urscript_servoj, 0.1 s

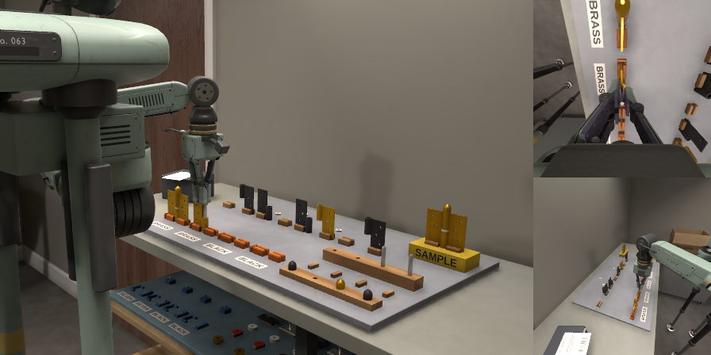R joints -87 105 71 118 68 99 61, 585 167 103, 0 0 -100, 99 -10 0, 7. Torso joints 619. Base. Camera -294 -798 425, 74 64 -21, 66 -75 2
servoj([-1.5188, 1.8254, 1.2421, 2.0592, 1.1888, 1.7281, 1.0594])
rq_move(241)
set_torso([0.619])
set_base([0.000, 0.000, 0.0000])

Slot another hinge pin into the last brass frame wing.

servoj([-1.5202, 1.8177, 1.2525, 2.0675, 1.1998, 1.7201, 1.0572])
rq_move(255)
